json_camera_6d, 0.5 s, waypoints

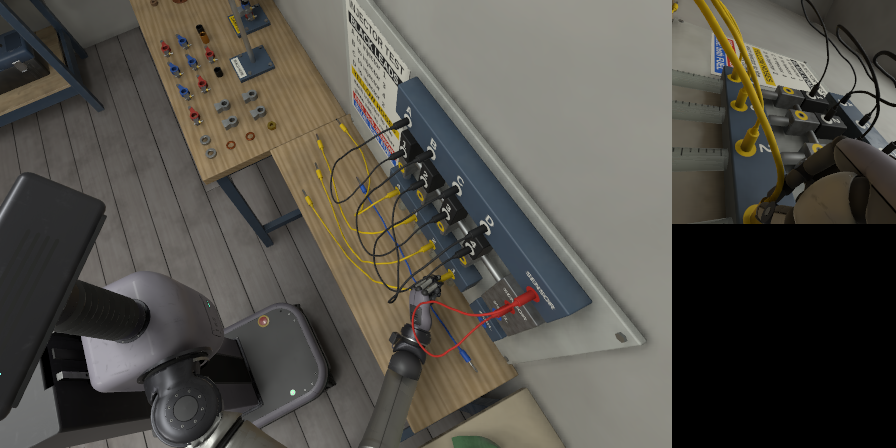R 231 130 872, 74 -50 45, -38 -86 -33, 0, tips 14 32 104, 14 47 104, 5 36 59, -8 34 52. Base. Camera 1819, -8 -38 -92
{"arm": {"position": [0.231, 0.130, 0.872], "rotation": [-0.552, -0.075, 0.830, -0.384, -0.861, -0.333], "gripper": 0.000, "thumb": [0.014, 0.032, 0.104], "index": [0.014, 0.047, 0.104], "middle": [0.005, 0.036, 0.059], "ring": [-0.008, 0.034, 0.052]}, "base": [0.000, 0.000, 0.000]}

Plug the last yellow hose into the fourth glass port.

{"arm": {"position": [0.231, 0.130, 0.873], "rotation": [-0.550, -0.080, 0.831, -0.378, -0.864, -0.333], "gripper": 0.000, "thumb": [0.013, 0.033, 0.103], "index": [0.013, 0.047, 0.104], "middle": [0.005, 0.036, 0.060], "ring": [-0.008, 0.034, 0.053]}, "base": [0.001, 0.000, 0.001]}
